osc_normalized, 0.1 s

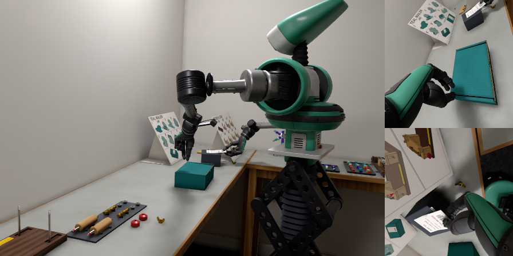R 521 -468 883, 69 67 -27, -19 -18 -96, 0, tips 15 39 124, 24 50 125, 6 49 125, -10 42 56, -22 42 51. L 461 57 943, 1 -3 -100, -75 67 -3, 8, tips 15 -36 124, 24 -58 126, 6 -59 126, -10 -40 66, -21 -39 60. Base. Camera -356 1412 1292, 50 -85 -14, -86 -51 5

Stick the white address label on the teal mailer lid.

[0.001, 0.001, 0.033, 0.000, 0.000, 0.000, 0.99, 0.000, 0.000, 0.000, 0.000, 0.000, 0.000, 0.000, 0.000, 0.000, 0.000, 0.000, 0.000, 0.000, 0.000, 0.000, 0.000, 0.000, 0.000, 0.000, 0.000, 0.000, 0.83, 0.000, 0.000, 0.000, 0.000, 0.000, 0.000, 0.000, 0.000, 0.000, 0.000, 0.000, 0.000, 0.000, 0.000, 0.000, 0.000, 0.000, 0.000]
